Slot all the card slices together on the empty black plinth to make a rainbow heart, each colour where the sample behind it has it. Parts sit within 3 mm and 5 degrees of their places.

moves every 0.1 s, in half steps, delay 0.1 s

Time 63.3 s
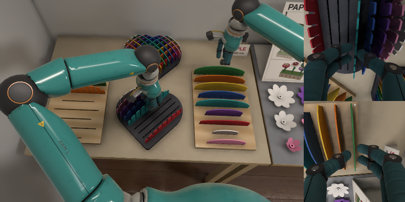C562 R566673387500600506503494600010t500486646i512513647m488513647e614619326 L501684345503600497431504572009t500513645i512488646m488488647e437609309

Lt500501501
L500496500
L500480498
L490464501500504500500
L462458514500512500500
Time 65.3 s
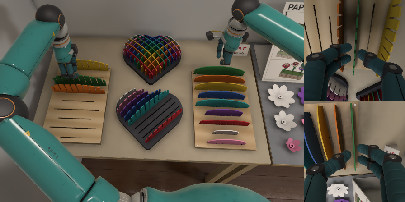C562 R566673387500600506503494600010t500486646i512513647m488513647e614619326 L433680372500600493503507600010t500514646i512487646m488487647e426616302

hold
L502512502500500502500
L500524502
L500526502
L500522500
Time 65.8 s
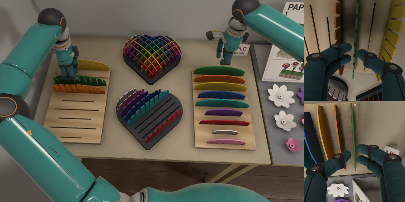C562 R566673387500600506503494600010t500486646i512513647m488513647e614619326 L433685373499600493503507600010t500514646i512487646m488487647e426617302

L502512500e496510501
hold
hold
hold
Lt500495500i500504500m500504500
Lt500494500m500505500
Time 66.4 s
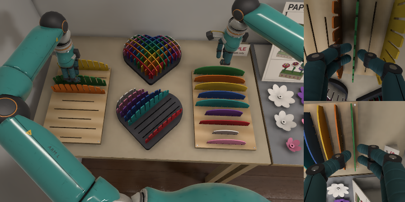C562 R566673387500600506503494600010t500486646i512513647m488513647e614619326 L433686373499600493503507600010t500514646i512487646m488487647e425618303

Lt500494500i500504500m500505500
Lt500495500i500505500m500505500
Lt500499499m500501499
Lt500494497i500503499m500504498
L500498500t500484492i500510495m500512495
